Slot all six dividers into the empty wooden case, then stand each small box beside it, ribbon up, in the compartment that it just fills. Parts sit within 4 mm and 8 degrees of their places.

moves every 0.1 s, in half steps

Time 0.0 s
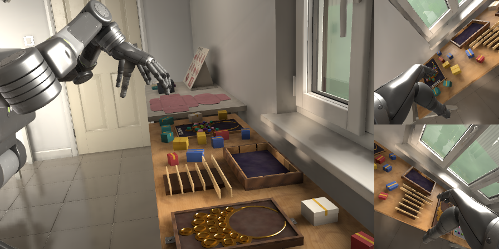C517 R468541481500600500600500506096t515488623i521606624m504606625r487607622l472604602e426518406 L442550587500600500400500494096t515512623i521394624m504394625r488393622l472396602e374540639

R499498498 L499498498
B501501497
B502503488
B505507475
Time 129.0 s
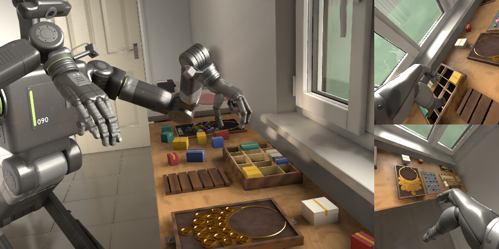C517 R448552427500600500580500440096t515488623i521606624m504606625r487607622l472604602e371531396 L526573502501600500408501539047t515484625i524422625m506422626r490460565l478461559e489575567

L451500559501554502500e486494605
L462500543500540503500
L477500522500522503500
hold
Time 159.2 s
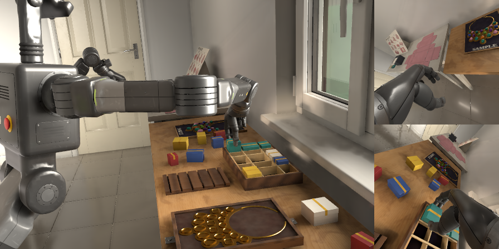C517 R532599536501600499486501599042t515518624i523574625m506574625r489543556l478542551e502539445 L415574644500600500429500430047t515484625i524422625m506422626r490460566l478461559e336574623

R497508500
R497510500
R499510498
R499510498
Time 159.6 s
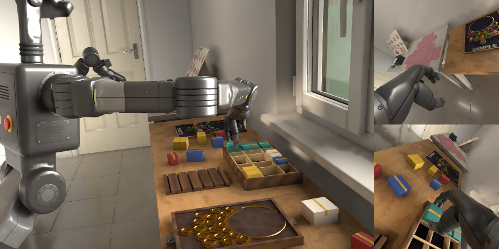C517 R531602536501600499486501599042t515518624i523574625m506574625r489543556l478542551e502540445 L415574644500600500429500430047t515484625i524422626m506422626r490460566l478461559e336574623

R500510500
R498508501
R497508500e502496506
R499506498m501496499
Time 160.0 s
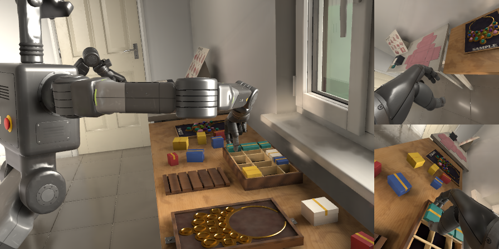C517 R531604536501600499486501599042t515518624i523574625m506574625r489543556l478542551e502540446 L415574644500600500429500430047t515484625i524422625m506422626r490460566l478461559e336574622

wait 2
R497498500
hold
Rt500506499i500497499m500498499
R497496500t500501500i500499500m500499500
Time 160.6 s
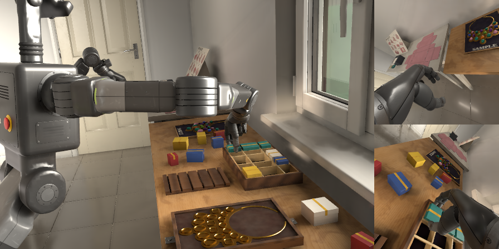C517 R532604536501600499486501599042t515518624i523574625m507574625r489543556l478542551e502540446 L415574644500600500429500430047t515484625i524422626m506422626r490460566l478461559e336574622

Rt500499500i500501500m500501500
Rt500499500i500502500m500502500
R500494500t500498500i500502500m500502500
R499492498t500498500i500503500m500503500
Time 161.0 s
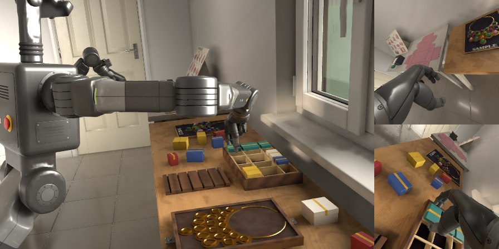C517 R532604536501600499486501599046t515515624i524577625m507577625r489543556l478542551e502540446 L415574644500600500429500430047t515484625i524422625m506422626r490460566l478461559e336574622

R497482500t500497500i500503500m500503500
R494460499t500498500r500499502l500499501
R477444499500498500500t500499500r500498506l501498505
R433450497500492500500r500499504l500498504
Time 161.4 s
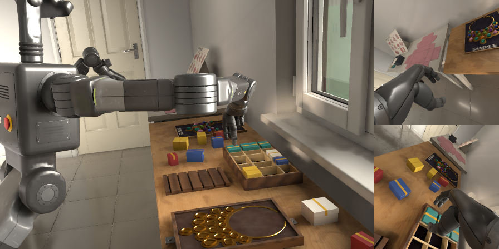C517 R530598536501600500485500599051t515513624i524579625m507579625r490542558l478541552e502538444 L415574644500600500429500430047t515484625i524422625m506422626r490460566l478461559e336574622

R389468495500486500500t500505500i500496500m499496500r500498508l501498508
R364484494500482500500t500506500i500495500m499495500l501499505
R358494493501482502500m500495500
R356500494501482502500i500499500m500499500e492494479
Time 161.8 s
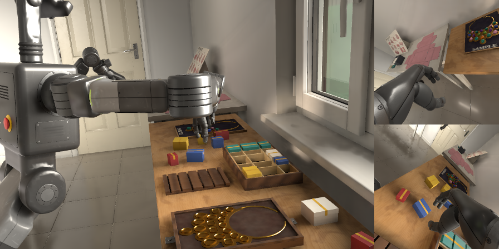C517 R502594535501600500473500596041t515519625i524575625m506574625r490540566l479539559e499537437 L414574644500600500429500430047t515484625i524422625m506422626r490460566l478461559e336574622

R365504493500484503500t500499500m500499500
R386510495498486501500t500502500i500499500m500499500
R410514497501488502500t500501500i500500501m500499500
R443520497501492502500t500503500i500499500m500499500
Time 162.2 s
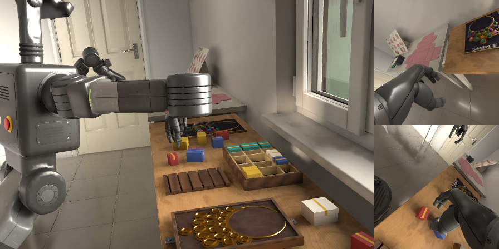C517 R480596534501600500464500593040t515520625i524575626m506574625r490540566l479539559e499537436 L414574645500600500429500430047t515484625i524422625m506422626r490460566l478461559e336574623

R468522497t500501500
R486518498
R494510499500498500500t500499500m500501500
hold
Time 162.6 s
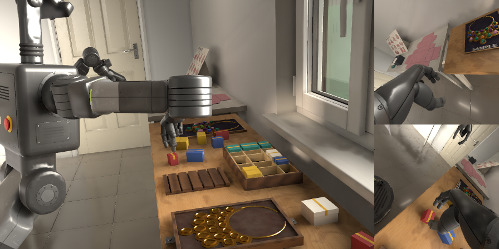C517 R478600534500600500463500593038t515520625i524574625m506573625r490540566l479539559e499538437 L415574645500600500429500430047t515484625i524422625m506422626r490460566l478461559e336574623

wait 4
R502498499
hold
hold
hold
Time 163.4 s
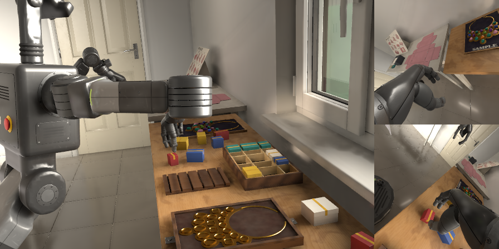C517 R478600534500600500463500593039t515520625i524574625m506574625r490540566l479539559e499538437 L415574644500600500429500430047t515484625i524422625m506422626r490460566l478461559e336574623

R500508500
R500520500
R500528500
R500530500t500503500i500498500m500497500
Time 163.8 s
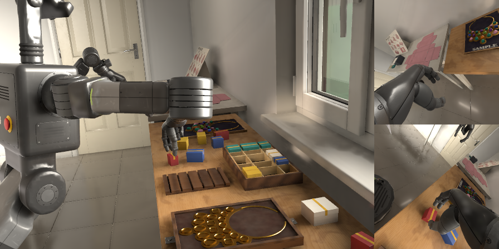C517 R478604534500600500463500593039t515520625i524574625m506574625r490540566l479539559e499539438 L415574645500600500429500430047t515484625i524422625m506422626r490460566l478461559e336574623

R499524498t500505500i500496500m500495500
R499516498t500505500i500496500m500495500
R499506498t500505500i500496500m500495500
Rt500500499i500495500m500499500
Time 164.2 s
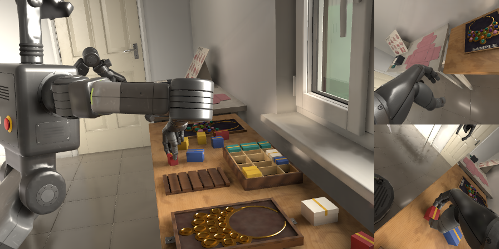C517 R478607534500600500463500593031t515523625i524570625m506570626r490540566l479539559e500540438 L415574644500600500429500430047t515484625i524422626m506422626r490460566l478461559e336574623

Rt500504499i500499500m500499499
Rt500509498i500498499m500497498r500501498l500501498
Rt501510498r500500497l501500497
R499488498i499497499m500496499l501500497
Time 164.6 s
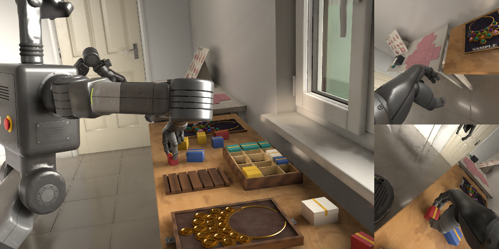C517 R478607534500600500463500593030t515525624i524570625m506570625r490540564l479539557e500540438 L415574645500600500429500430047t515484625i524422625m506422626r490460566l478461559e336574623

R499470498r500500497l501501497
R509442498500506500500i499496499r500500497l501500498e495478486
R524416499500518500500l500500498
R555420497500536500500r500501497l500500498
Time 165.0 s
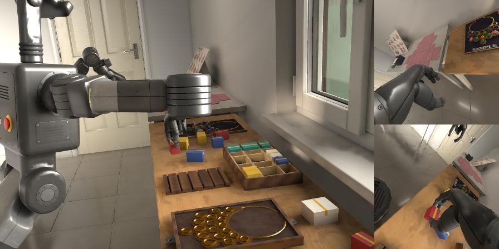C517 R482595534500600500470500596030t515525624i523570625m506570625r490540561l479539554e499537436 L415573644500600500429500430047t515484625i524422625m506422626r490460566l478461559e336574623

R587454493500556500500
R613484491500572500500r500501497l500501498
R623496491500578500500
R623498491500578500500
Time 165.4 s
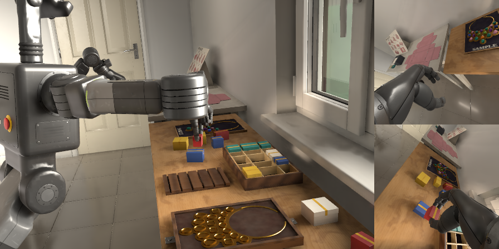C517 R504591532499600500519500598030t515525624i523570625m506570625r490541557l478540552e496536431 L415574644500600500429500430047t515484625i524422625m506422626r490460566l478461559e336574622

R620498491499578498500r500501499l500501499
R621498492500578497500e510492520
R620498493500578497500
R621498492500578497500r500501499l500501499
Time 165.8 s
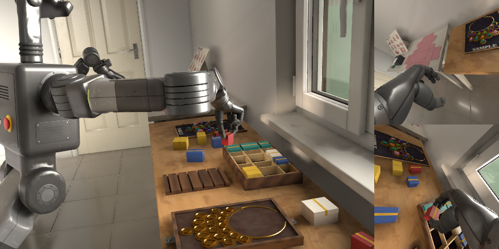C517 R529591531499600500568500573030t515525624i523570625m506570625r490542557l478541551e498535434 L415574644500600500429500430047t515484625i524422625m506422626r490460566l478461559e336574622

R620498491499578498500
R616500491499576498500
R610500493499572498500e522494563
R591506495499558498500e519494563
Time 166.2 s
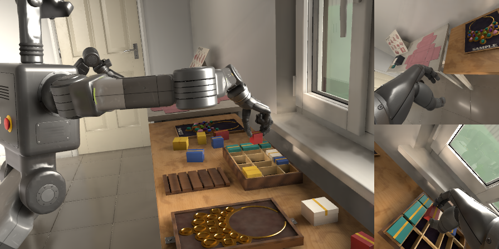C517 R553592529499600500595501530030t515525624i523570625m506570625r490542556l478542551e502535445 L415574644500600500429500430047t515484625i524422625m506422626r490460566l478461559e336574623

R566510496499544498500e514498552
R540516497499528498500e508504534
R516518498e504506519
R503518500
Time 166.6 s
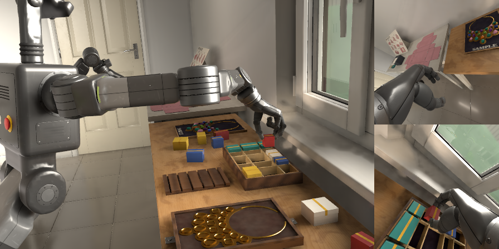C517 R560595528499600500599501514030t515525624i523570625m506570625r490542556l478542551e504535452 L415574644500600500429500430047t515484625i524422625m506422626r490460566l478461559e336574623

R497512500500500497500
R497508500
R499504498
hold
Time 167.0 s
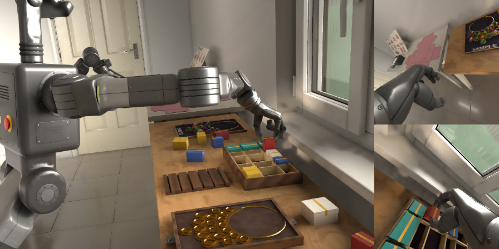C517 R560597528500600500599500514030t515525624i523570625m506570625r490542556l478542551e504536453 L415574644500600500429500430047t515484625i524422625m506422626r490460566l478461559e336574622

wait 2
R497498500
R496500498499496498500t500507499i500496500
R496504498
R498506497500496497500
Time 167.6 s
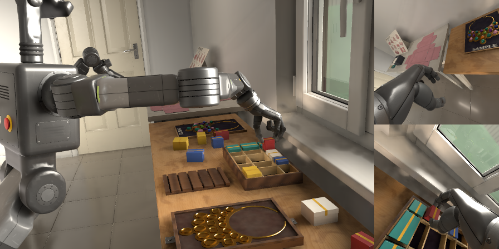C517 R560598528501600499599499515030t515525624i523570625m506570625r490542556l478542551e504536452 L415574644500600500429500430047t515484625i524422625m506422626r490460566l478461559e336574622

R497506500
R499506498500500500500
R498506501
R498508501
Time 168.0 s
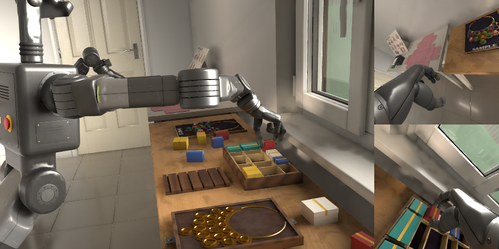C517 R560600528501600499599499516030t515524624i524569626m506569625r490542556l478542551e504537452 L415574644500600500429500430047t515484625i524422625m506422626r490460566l478461559e336574622

R497508500
R499508498
R499508498
R499510498
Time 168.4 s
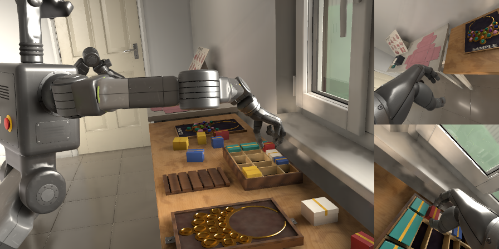C517 R560602528501600500599499516030t515524624i524569626m506569625r490542556l478542551e504538452 L415574644500600500429500430047t515484625i524422625m506422626r490460566l478461559e336574622

R499510498
R499510498
R497508500
hold
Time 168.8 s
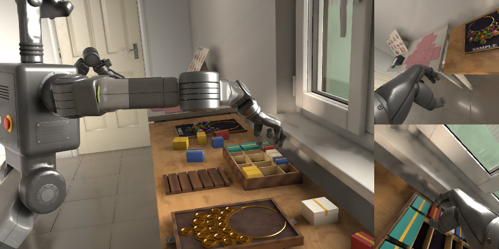C517 R560604528502600500599499516030t515524624i524569625m506569625r490542556l478542551e504539453 L415574644500600500429500430047t515484625i524422625m506422626r490460566l478461559e336574622

hold
Rt500505499i500498499m500498499
R499498498t500501500i500499500m500499500
Rt500499500i500501500m500501500
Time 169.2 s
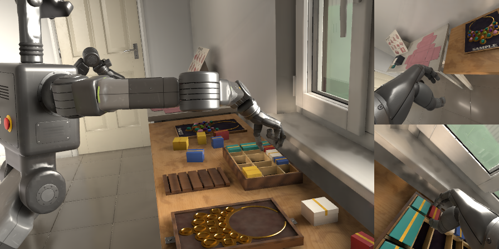C517 R560605528502600500599498516031t515524624i524570625m506570625r490542556l478542551e504539453 L415574644500600500429500430047t515484625i524422626m506422626r490460566l478461559e336574622

R499496498t500498500i500502500m500502500
R500494500t500498500i500503500m500502500
R500486500t500498500i500503500m500503500
R497464502t500498500i500503500m500502500r500499502l500499501
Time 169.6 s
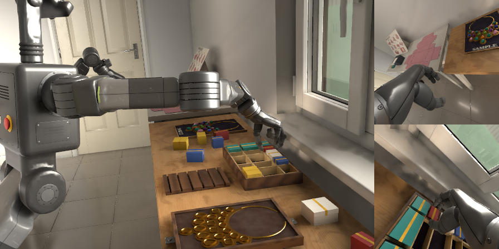C517 R560604528501600499599499516035t515522624i524572625m506572625r490542556l478542551e504538453 L415574644500600500429500430047t515484625i524422625m506422626r490460566l478461559e336574622

R490444507r500497503l501497503
R462442536500502500500i500501500r500498506l500498504e503474518
R432458566500504500500r500499504l501499506e507474542
R409476592500504500500r500500503l501499505
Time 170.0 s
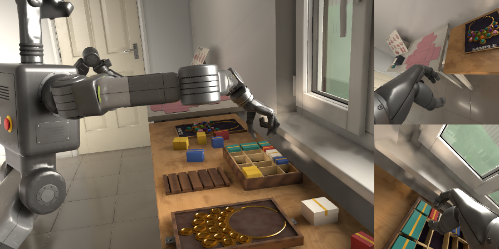C517 R556595533501600500599499515039t515520624i524574625m507573625r490540561l478540554e505534456 L415574644500600500429500430047t515484625i524422625m506422626r490460566l478461559e336574623

R404490599500504500500r500500502
R399500599500504503500r500500502l500500502
R398500601501504502500r500500502e499494603
R401498598500504500500r500500502l500500501e493494608
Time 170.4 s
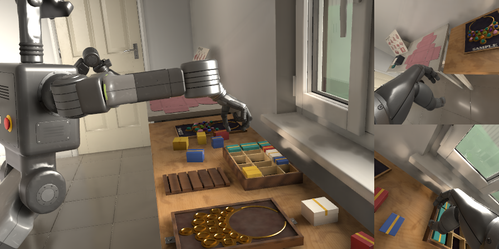C517 R534594555501600500599499511039t515520624i524574625m507573625r490540564l479539559e506533473 L415574645500600500429500430047t515484625i524422625m506422626r490460566l478461559e336574623

R401496601500504500500r500500502e485494614
R403500597500506503500e476502612
R408502594e470504607
R420510577500504500500e468510594
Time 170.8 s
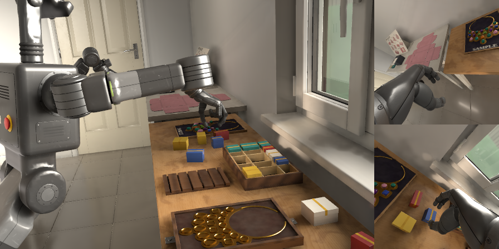C517 R514593576500600500600500508039t515520624i524574625m507573625r490540566l479539559e501533496 L414574645500600500429500430047t515484625i524422626m506422626r490460566l478461559e336574623

R436518562e470514574
R460522540
R478524521501500502500
R494518505
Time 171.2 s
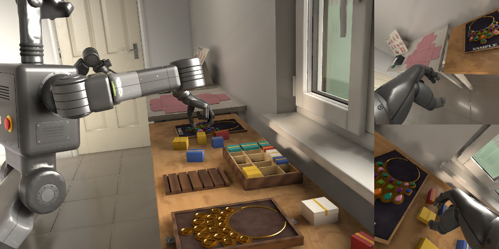C517 R505598586500600499600500507039t515520624i524574625m507573625r490540566l479539559e497536508 L414574645500600500429500430047t515484625i524422625m506422626r490460566l478461559e336574623

R499510498
hold
R500500497
hold
hold
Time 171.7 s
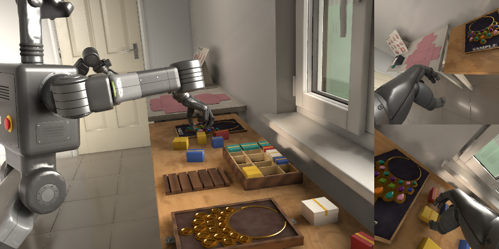C517 R504600586500600500600500507039t515520624i524574625m507573625r490540566l479539559e497537508 L414574645500600500429500430047t515484625i524422625m506422626r490460566l478461559e336574623

hold
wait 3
R502506496
R502516496500502500500
R502528496
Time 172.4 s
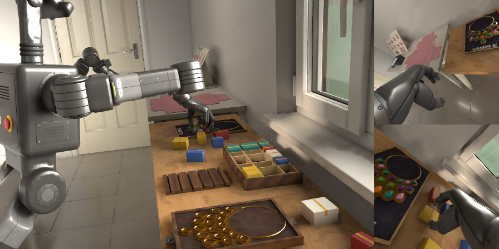C517 R505602586500600500600500506039t515520624i524574625m507573625r490540566l479539559e497538508 L414574645500600500429500430047t515484625i524422626m506422626r490460566l478461559e336574623

R500530497t500503500i500497500m500498500
R500524497t500505500i500495500m500495500
R499514498t500505500i500495500
R499506498t500505500i500495500m500495500
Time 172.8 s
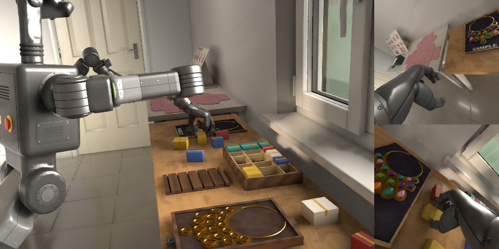C517 R505607586500600500600500506032t515523625i524570625m507570625r490540566l479539559e497541508 L414574645500600500429500430047t515484625i524422625m506422626r490460566l478461559e336574623

Rt500501500i500499500m500499500
Rt501505499i500498499m500498499r500500499l500500499
Rt501509498i499496499m500496499r500500497l501500497
hold
R500488497i499495499r500500497l501501497
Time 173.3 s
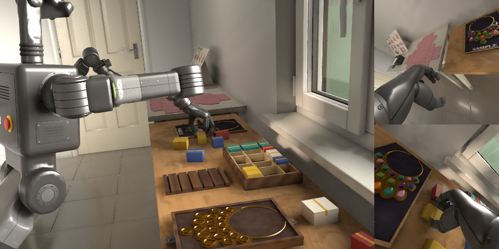C517 R505607586500600500600500506030t515525624i523570625m507570625r490540563l479539557e496541508 L414574645500600500429500430047t515484625i524422625m506422626r490460566l478461559e336574623

R500468497r500500497l501501497e500480497
R508438487m499495498e506464485
R519412468r500500497l500500498e517452462
R540420436500498500500e529458431
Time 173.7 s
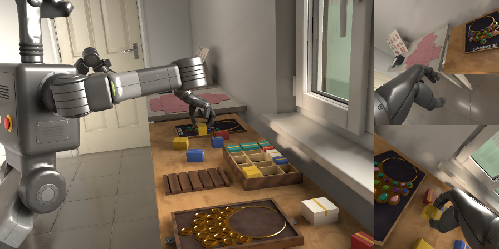C517 R506597583500600500600500506030t515524624i523569625m506569625r491540560l479540554e498535505 L414574645500600500429500430047t515484625i524422625m506422626r490460566l478461559e336574623

R560454403t500509498m500496499r500501497l500500498e538476397
R575486380500498500500e537492373
R579500374500498500500e528500367
R580496373500498500500r499501499l500501499e517500365
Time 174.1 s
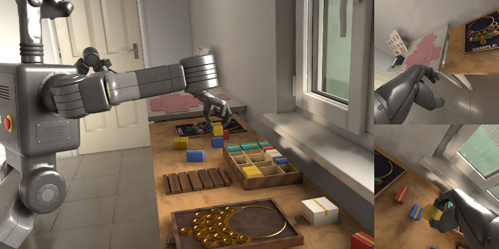C517 R520591562500600500600500508030t515524624i523569625m506569625r491541557l479540552e505532481 L415574645500600500429500430047t515484625i524422625m506422626r490460566l478461559e336574623

R577498373500496500500e505502366
R577498373e495506369
R577498376500498500500r500501499l500501499e485508376
R577498376500498500500e477510385
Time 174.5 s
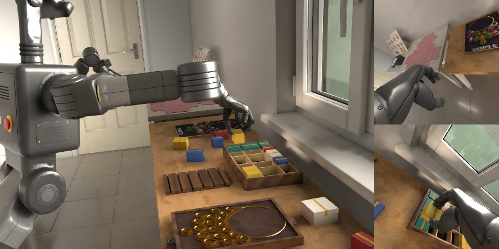C517 R538591533500600500599500510030t515524624i523569625m506569625r490542556l478541551e504533454 L414574644500600500429500430047t515484625i524422625m506422626r490460566l478461559e336574623

R579496374e471512394
R577496376500498500500e467510405
R577498376500498500500e464512415
R573498381499496498500
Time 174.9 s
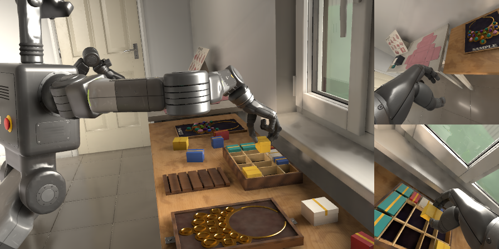C517 R554591507500600500599500512030t515524624i523569625m506569625r490542556l478542551e497535434 L415573644500600500429500430047t515484625i524422626m506422626r490460566l478461559e336574623

R570500386
R558506404
R545510427
R527516455500498500500
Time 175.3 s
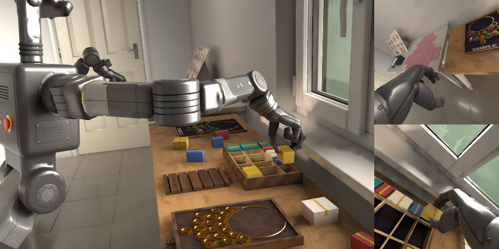C517 R565593489500600500599500513030t515524624i523569625m506569625r490542556l478542551e492537424 L415574644500600500429500430047t515484625i524422626m506422626r490460566l478461559e336574622

R510516480
R499514496
R497510502
R497506502
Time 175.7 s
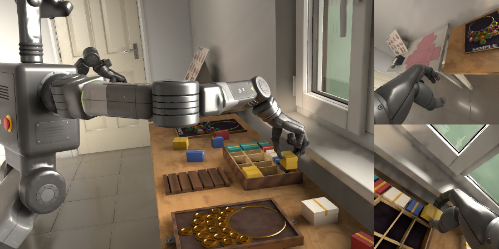C517 R566596488500600500599500514030t515524624i523569625m506569625r490542556l478542551e492538424 L415574644500600500429500430047t515484625i524422625m506422626r490460566l478461559e336574622

R497502500
R497500500
hold
hold
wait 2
